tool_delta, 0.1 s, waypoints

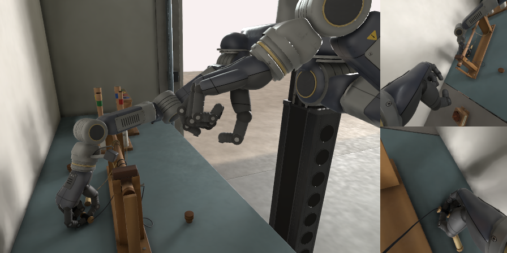R -272 449 539, 20 97 13, -55 22 -80, 1, tips 18 34 106, 18 57 108, 7 44 65, -10 41 57, -21 41 52. L 27 149 357, -20 97 -13, 95 16 -27, 15, tips 17 -26 106, 17 -68 108, 6 -43 74, -10 -40 66, -22 -39 60. Base. Camera 449, 0 33 94, 100 0 0

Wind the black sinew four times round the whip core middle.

R500494458500500501499t500508496i501491494m500501498r500500500l500501499 L499500500499500500501t500501500i500499500m500501499r500500500l500500500 B500500500
